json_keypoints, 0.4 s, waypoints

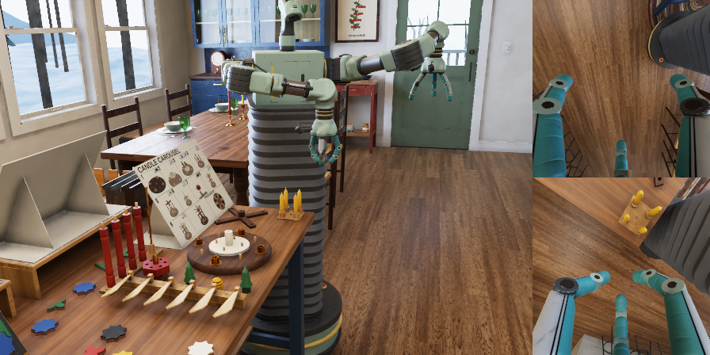R 411 104 218, -1 -1 -100, -93 37 1, 38, tips 0 -27 147, 23 14 147, -24 13 147. L 169 589 388, 0 0 -100, 0 -100 0, 142, tips 0 82 147, 71 -41 147, -71 -41 147. Base. Camera 2014 -241 672, -95 8 -30, 10 99 -3
{"right": {"points": [412.2, 105.2, 338.0, 437.8, 93.6, 217.8, 384.0, 115.2, 218.2], "thumb": [0.0, -26.8, 146.6], "index": [23.3, 13.6, 147.1], "middle": [-23.5, 13.4, 146.9]}, "left": {"points": [168.4, 589.6, 508.2, 168.7, 508.4, 388.3, 169.0, 670.5, 388.1], "thumb": [0.0, 82.0, 146.6], "index": [71.1, -41.1, 146.5], "middle": [-71.1, -41.0, 146.5]}, "base": [0.0, 0.0, 0.000]}

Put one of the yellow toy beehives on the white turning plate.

{"right": {"points": [403.4, -39.4, 366.7, 438.6, -54.4, 248.2, 374.1, -36.6, 245.7], "thumb": [0.0, -31.8, 146.6], "index": [27.3, 15.5, 147.1], "middle": [-27.5, 15.4, 146.9]}, "left": {"points": [168.7, 586.8, 507.5, 170.2, 506.1, 387.3, 170.5, 668.2, 387.8]}, "base": [0.0, -0.3, 0.000]}
